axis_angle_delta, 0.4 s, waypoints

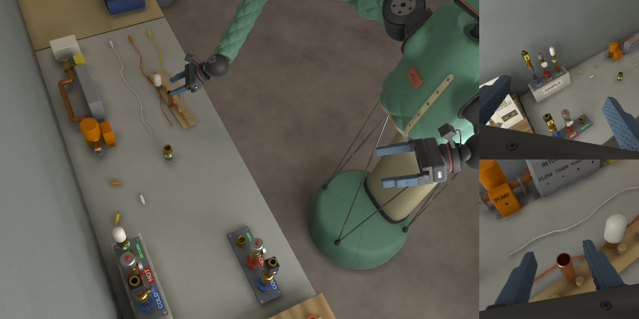R 794 -572 133, 79 -29 -55, -35 -94 0, 56. L 567 257 661, 82 -42 -38, -55 -74 -38, 110. Base. Camera 1135 554 1523, -27 -44 -86, -90 43 6

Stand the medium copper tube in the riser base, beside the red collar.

right position: 0.0 -0.5 -0.6; rotation: -0.80 -0.52 -0.29 0.1
left position: 0.0 0.0 0.0; rotation: -0.64 -0.75 0.15 0.1
base: 0.0 0.0 0.0
